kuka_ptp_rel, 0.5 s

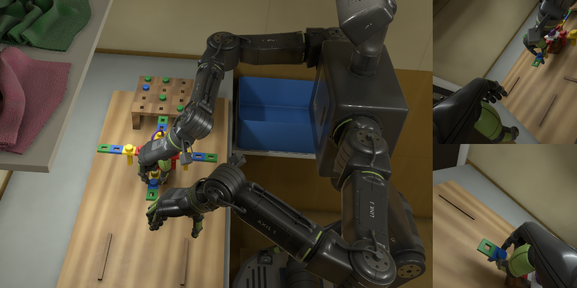R joints 88 -3 -94 80 51 -82 87, 520 123 121, 1 0 -100, 100 0 1, 8, tips 15 30 124, 15 62 125, 7 45 62, -10 43 56, -22 42 51. L joints 95 84 -80 114 93 -67 4, 437 355 231, 0 2 -100, -90 44 1, 66, tips 15 -6 124, 21 -87 125, 4 -87 125, -13 -87 121, -27 -87 110. Torso joints 432. Base. Camera 388 1103 1161, -2 -74 -67, -100 -3 6

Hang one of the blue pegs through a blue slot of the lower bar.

R: PTP_REL {A1 1.23, A2 0.57, A3 1.28, A4 0.67, A5 1.07, A6 -1.11, A7 -0.85}
R: GRIP(18.0)
R: SET_thumb({thumb_x -1.2, thumb_y -20.2, thumb_z 3.4})
R: SET_index({index_x -2.2, index_y 20.8, index_z 3.9})
R: SET_middle({middle_x 0.0, middle_y -0.5, middle_z 2.5})
R: SET_ring({ring_x 0.1, ring_y 0.8, ring_z 1.0})
R: SET_little({little_x 0.3, little_y -1.0, little_z 1.0})
L: GRIP(66.0)
